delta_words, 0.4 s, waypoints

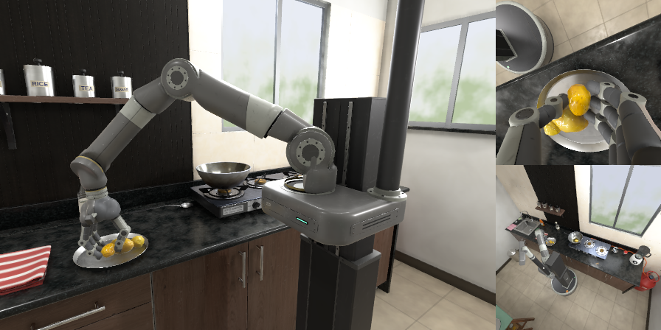R -454 454 799, 9 100 2, -99 9 -14, 34, tips 0 -28 176, 30 22 178, 0 29 179, -30 22 178. Base. Camera 1346, 0 21 98, 100 -1 0

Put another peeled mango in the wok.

R up 5 tipright 2 close 14t500507498i500499500m500494498r500498499 B500500500
